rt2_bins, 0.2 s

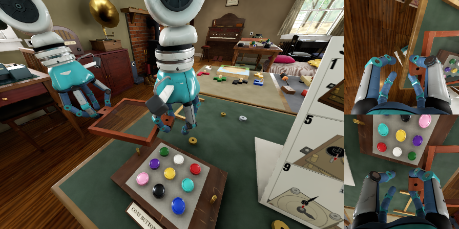R 360 -65 93, 2 -8 -100, 95 31 -1, 43, tips 0 -27 123, 29 0 123, 0 30 124, -27 0 123. L 466 152 84, -5 -20 -98, 32 -93 18, 42, tips 0 31 123, 24 0 122, 0 -25 122, -30 0 123. Base. Head -10 37. Camera 163 -15 271, 79 -14 -60, -17 -98 0

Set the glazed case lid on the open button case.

0 128 128 128 128 128 128 198 128 128 128 128 128 128 128 127 128 128 128 128 128 128 128 128 128 128 201 128 126 127 125 128 127 128 130 127 130 128 128 126 128 128 128 128
